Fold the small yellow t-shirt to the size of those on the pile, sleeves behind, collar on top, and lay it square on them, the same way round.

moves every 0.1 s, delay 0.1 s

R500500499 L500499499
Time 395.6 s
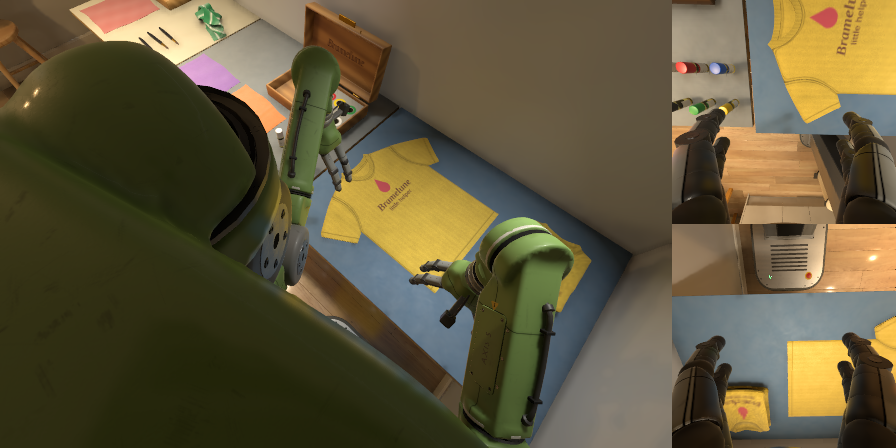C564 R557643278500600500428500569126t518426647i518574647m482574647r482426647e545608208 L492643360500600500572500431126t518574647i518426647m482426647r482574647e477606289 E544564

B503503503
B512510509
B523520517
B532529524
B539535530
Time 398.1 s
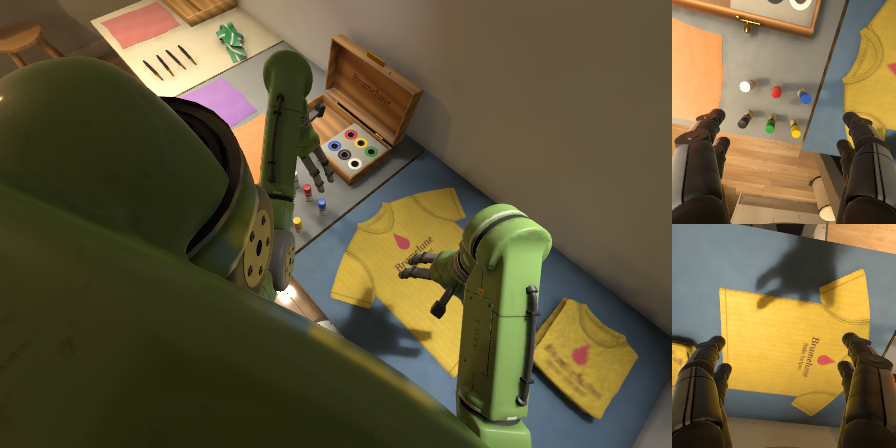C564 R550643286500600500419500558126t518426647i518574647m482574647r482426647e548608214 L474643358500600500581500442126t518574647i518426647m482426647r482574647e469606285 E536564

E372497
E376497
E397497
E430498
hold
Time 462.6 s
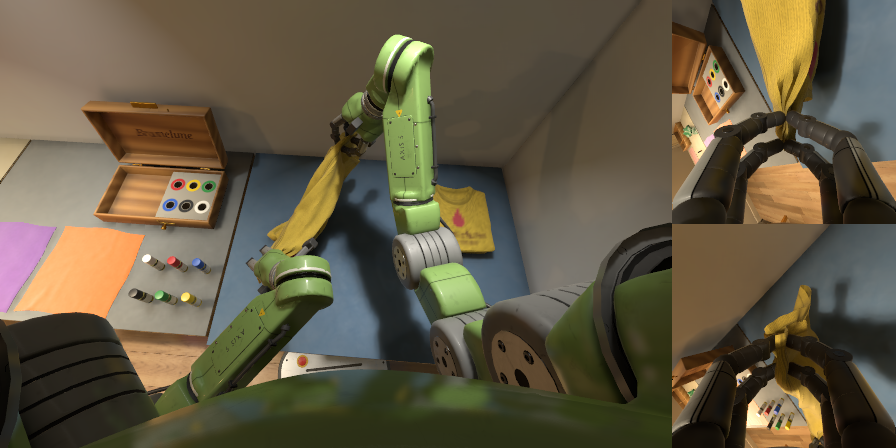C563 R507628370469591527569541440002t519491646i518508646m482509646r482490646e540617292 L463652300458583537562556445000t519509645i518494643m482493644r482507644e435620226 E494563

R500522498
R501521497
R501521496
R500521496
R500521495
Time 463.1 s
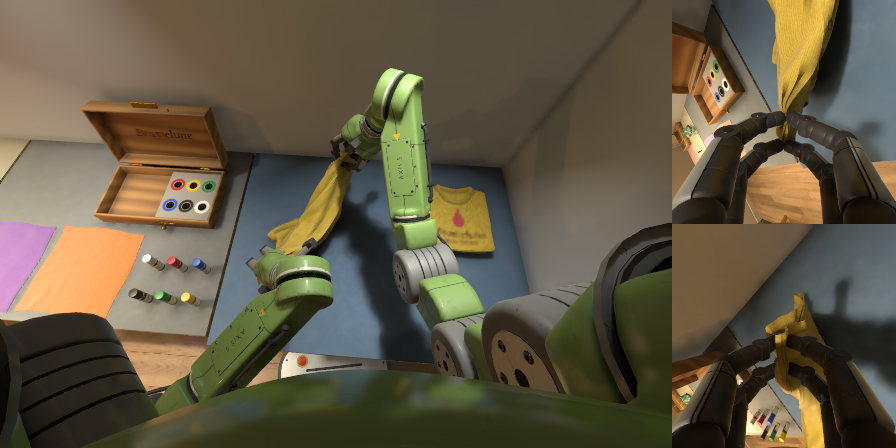C563 R508641369469591527569541440002t519491646i518508646m482509646r482490646e541624288 L463652300458583537562556445000t519509645i518494643m482493644r482507644e435620226 E494563

R501519495
R501519495500500499500
R501519495
R501518494
R502517493
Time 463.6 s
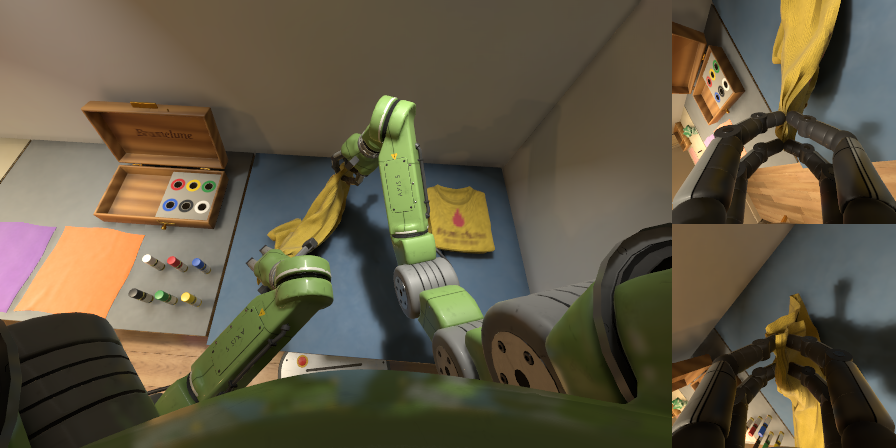C563 R508652367470592526569540440002t519491646i518508646m482509646r482490646e542628282 L463652300458583537562556445000t519509645i518494643m482493644r482507644e435620226 E494563

R504517492
R507517491
R509516490500500499500
R510516488499500499500
R511515487
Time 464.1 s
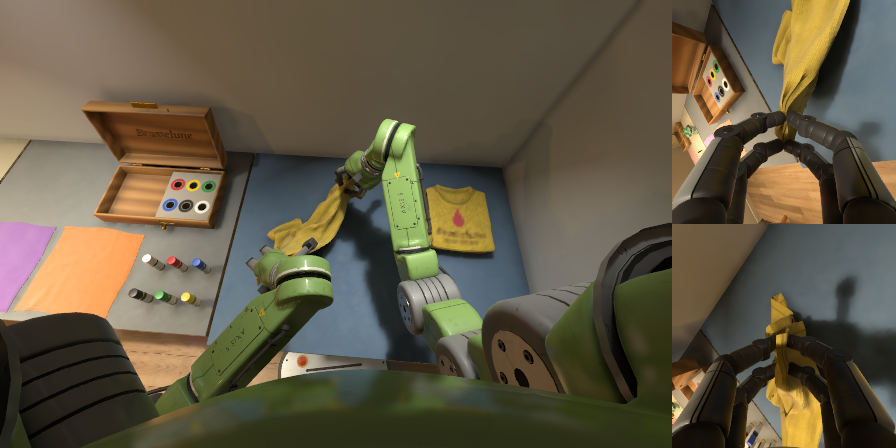C563 R510662363470592526569540440002t519491646i518508646m482509646r482490646e544632276 L463652300458583537562556445000t519509645i518494643m482493644r482507644e435620226 E494563

R512515486
R512515486500500499500
R513514486499500499500
R513513486499500499500
R512512486
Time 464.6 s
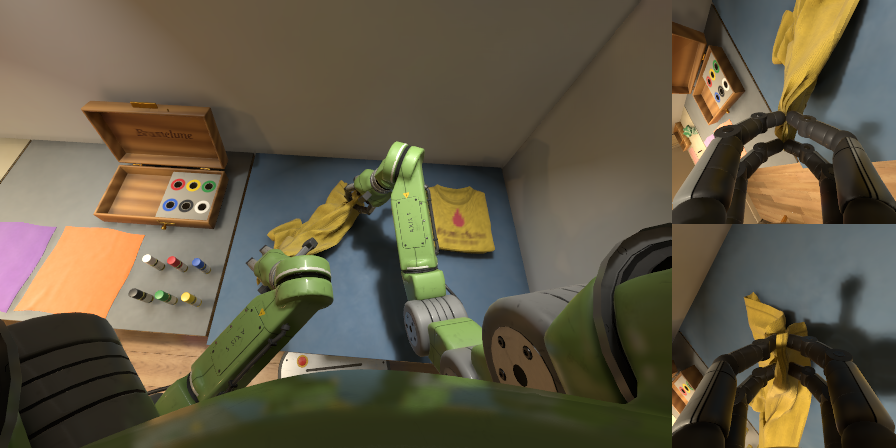C563 R517671356471592525570538439002t519491646i518508646m482509646r482490646e546635267 L463652300458583537562556445000t519509645i518494643m482493644r482507644e435620226 E494563

R511512486499500499500
R511512485
R512511485
R512510485500500499500
R512510485499500498500
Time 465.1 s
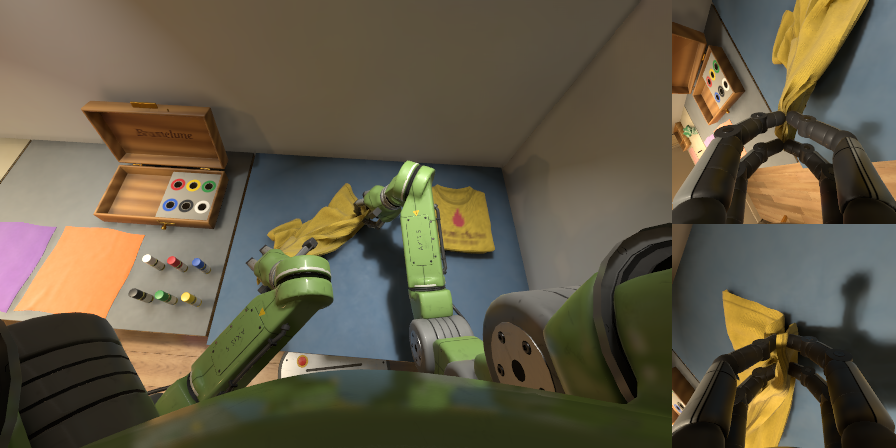C563 R524677348472593524570537439002t519491646i518508646m482509646r482490646e548637258 L463652300458583537562556445000t519509645i518494643m482493644r482507644e435620226 E494563

R512509485
R512509484
R513508484499500499500
R512507485
R507505490
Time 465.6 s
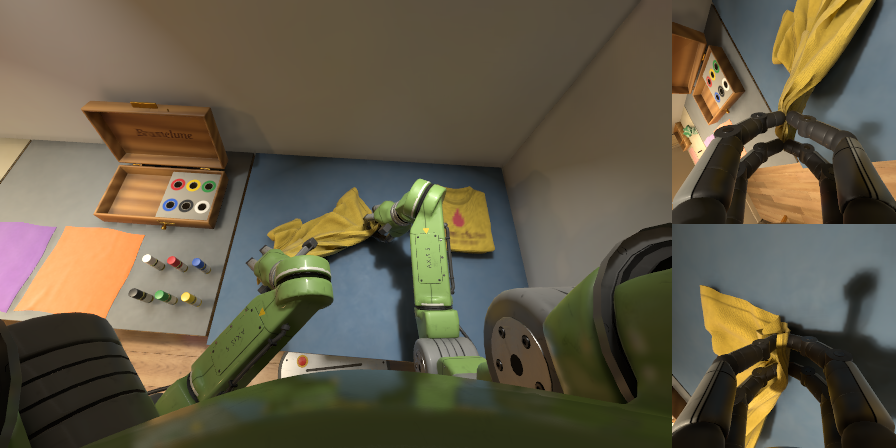C563 R530683340474594523571535438002t519491646i518508646m482509646r482490646e549638250 L463652300458583537562556445000t519509645i518494643m482493644r482507644e435620226 E494563

hold
hold
hold
hold
hold
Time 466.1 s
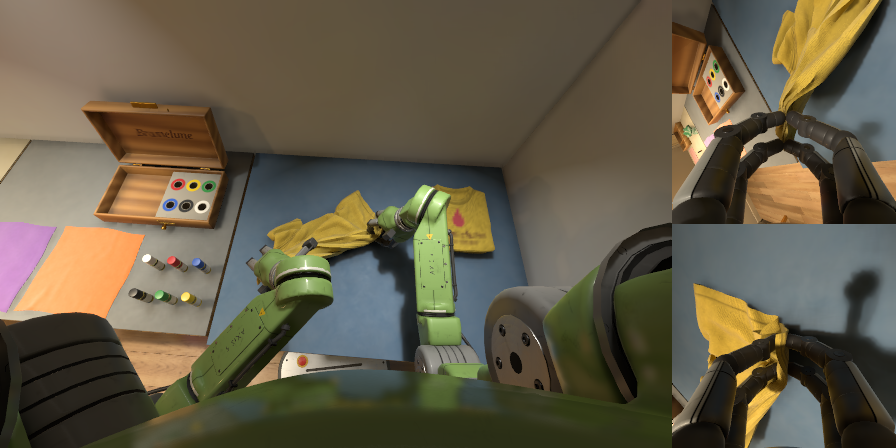C563 R532684337474594522571534438002t519491646i518508646m482509646r482490646e549638248 L463652300458583537562556445000t519509645i518494643m482493644r482507644e435620226 E494563

hold
hold
R500500500 L505500509498499498500
L509500520497499496500
L511499524497500496500
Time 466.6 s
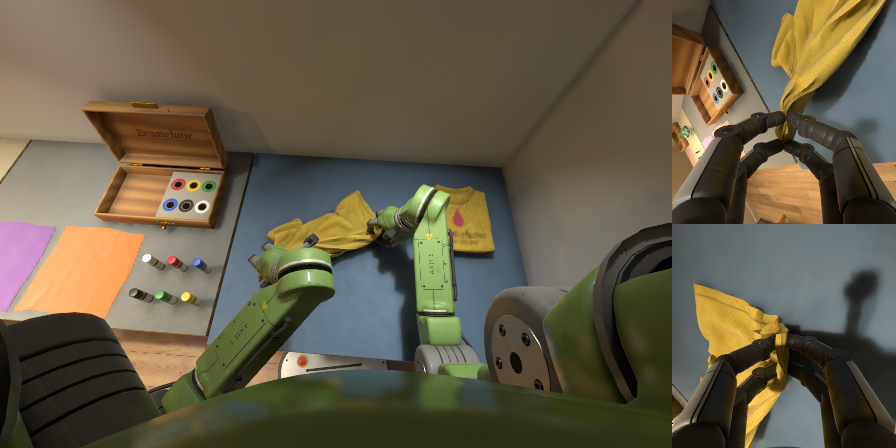C563 R532684338474594522571534438002t519491646i518508646m482509646r482490646e549638248 L465652303459584535563554445000t519509645i518494643m482493644r482507644e437620228 E494563

L512500523497500496500
L512501522497500495500
L512501521497501495500
L512501521497501495500
L512501521497500496500
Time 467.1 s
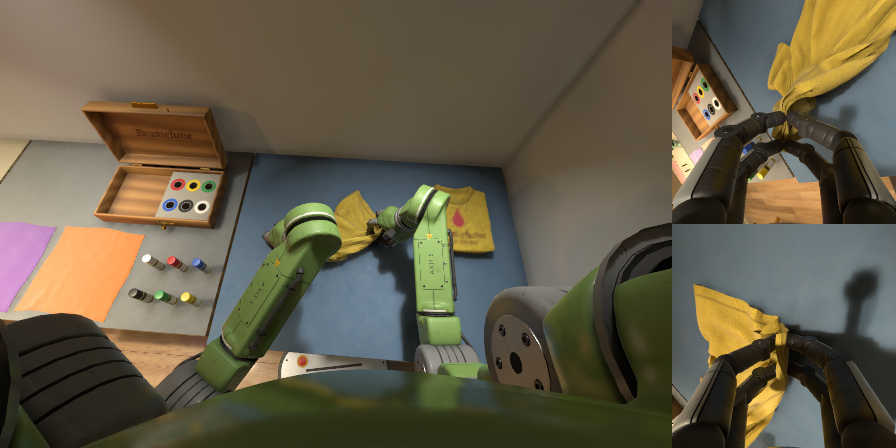C563 R532684338474594522571534438002t519491646i518508646m482509646r482490646e549638248 L471653316466589529567545441000t519509645i518494643m482493644r482507644e448622237 E494563

L512502521497500496500
L512502520497500495500
L513503520497500495500
L513503519497500495500
L513503519497500496500
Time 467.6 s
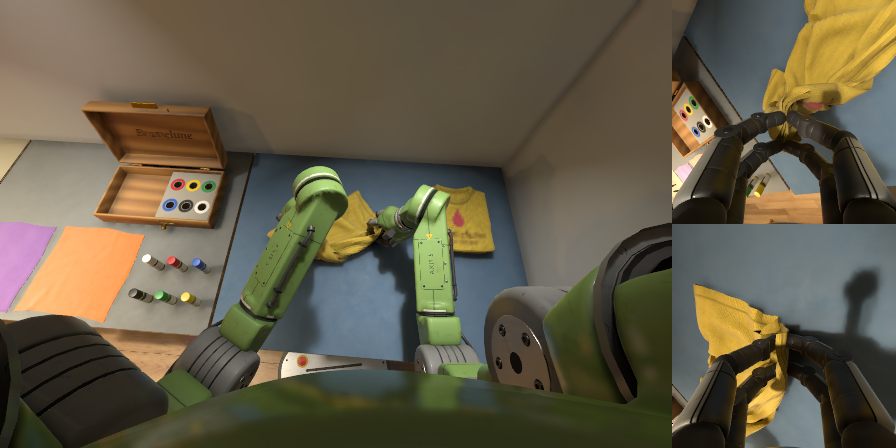C563 R532684338474594522571534438002t519491646i518508646m482509646r482490646e549638248 L478655327473594522571535439000t519509645i518494643m482493644r482507644e456620249 E494563

L513503518497500496500
L513503518497500495500
L513503518497500495500
Re500499500 L514503518498500496500e510499521
L515504518498500496500
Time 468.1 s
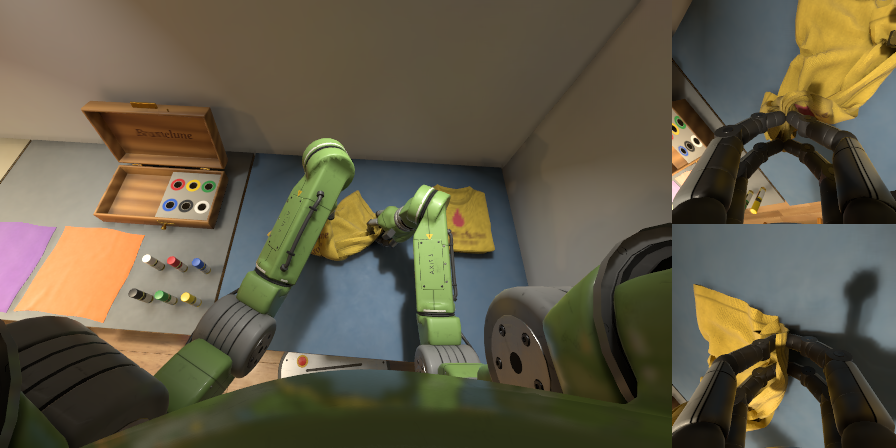C563 R532684337474594522571534438002t519491646i518508646m482509646r482490646e549638247 L486657338480597516573525437000t519509645i518494643m482493644r482507644e462618262 E494563

L517505519498501496500
L518505520498501496500
L519505519498500496500
L519506519498500496500
L519507519498500496500
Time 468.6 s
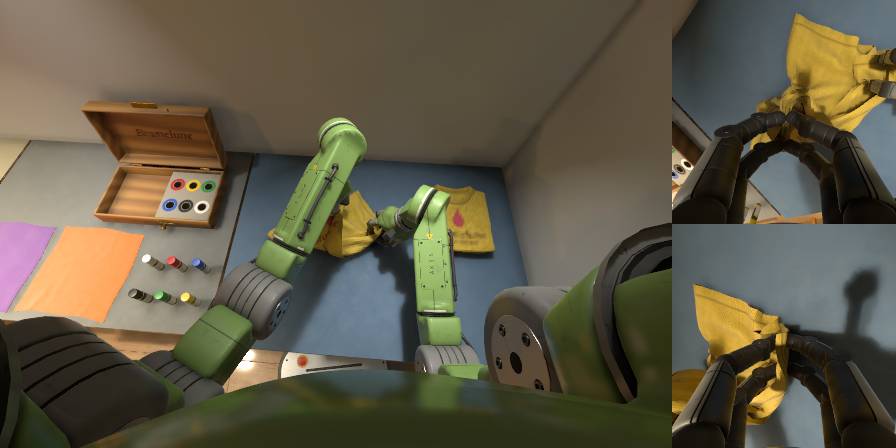C563 R532684337474594522571534438002t519491646i518508646m482509646r482490646e549637247 L496661349487599510575517436000t519509645i518494643m482493644r482507644e468615274 E494563

L519508518498500496500
L519508518498500496500
L518509517498500496500
L516510515498500496500
L515510513498500496500
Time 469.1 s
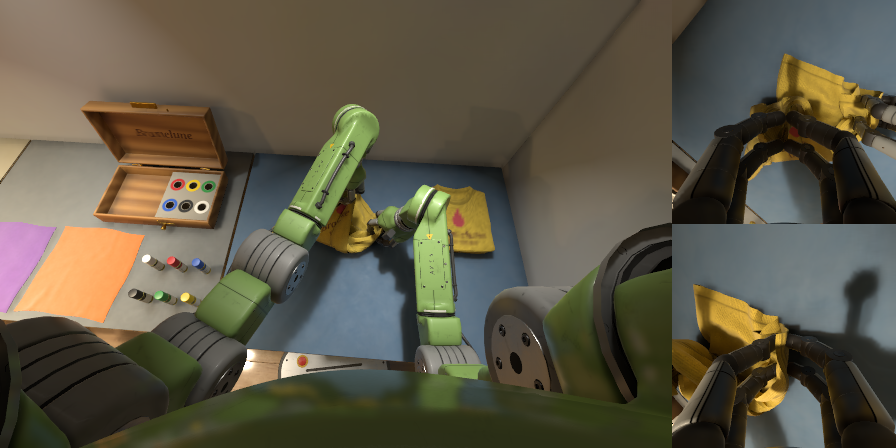C563 R532684337474594522571534438002t519491646i518508646m482509646r482490646e549637247 L506666359493600504575508435000t519509645i518494643m482493644r482507644e475610287 E494563

L513511511499500496500
L510512509499500496500
L507513507498500496500
L504514505499500497500
L503518503
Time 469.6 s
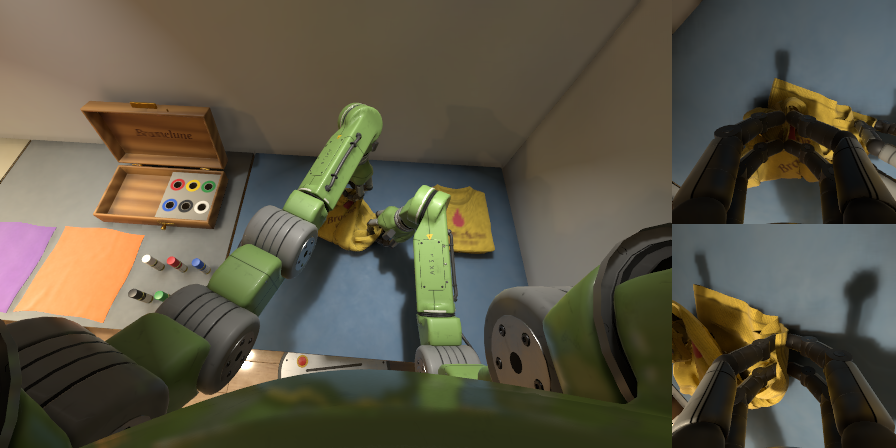C563 R532684337474594522571534438002t519491646i518508646m482509646r482490646e549637247 L513673365499600500576501435000t519509645i518494643m482493644r482507644e478605295 E494563

L502521502
L502524501
L501524500
L500515499
L499504499
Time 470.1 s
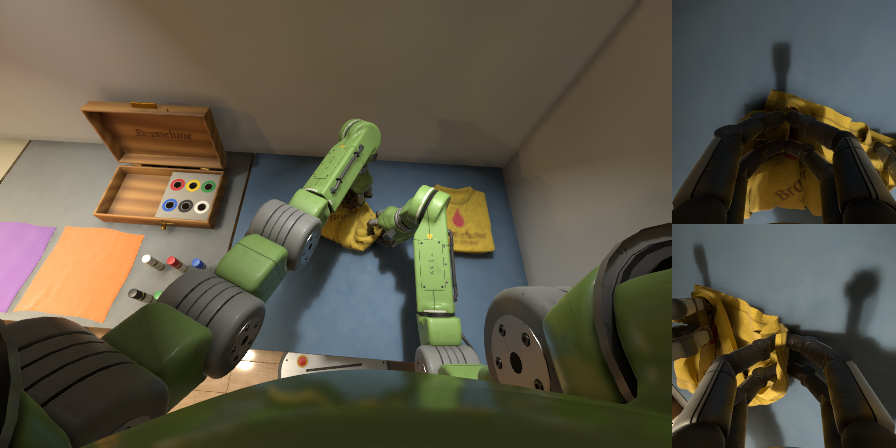C563 R532684337474594522571534438002t519491646i518508646m482509646r482490646e549637247 L514685366499600499576500435000t519509645i518494643m482493644r482507644e480606299 E494563

hold
hold
L499500499
L499501499
L499502499
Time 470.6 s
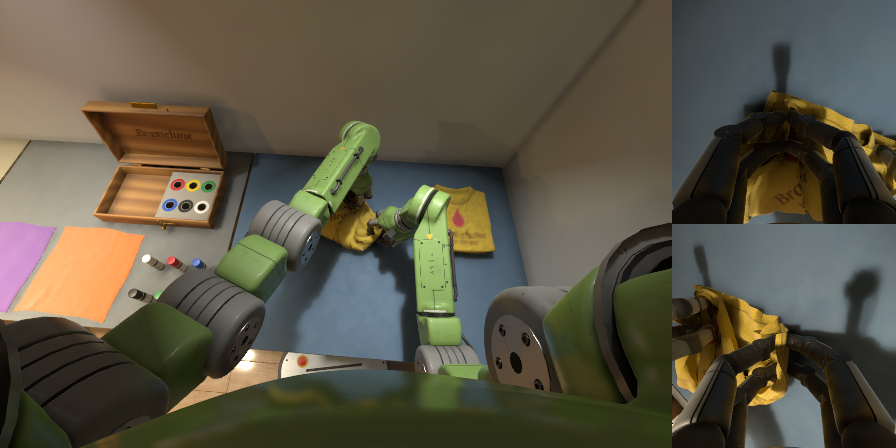C563 R532684337474594522571534438002t519491646i518508646m482509646r482490646e549637247 L514686366500600500576500435000t519509645i518494643m482493644r482507644e480606299 E494563

L499503499
L499503499
L499503499
hold
L499502498
